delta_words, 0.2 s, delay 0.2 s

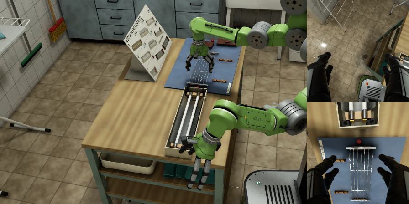R 135 1133 1558, 2 100 -1, -96 2 30, 103, tips 18 -60 147, 18 59 147, -18 59 147, -18 -59 147. L 29 972 770, -44 90 -4, -12 -1 99, 126, tips 18 74 147, 18 -74 147, -18 -74 147, -18 74 147. Base. Camera 1246, -7 65 75, 99 10 0

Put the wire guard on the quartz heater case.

R right 24 down 1 away 101 tipaway 1 cw 1 tipleft 1 open 1t500500500i500501500m500501500r500499500 L right 0 B500500500
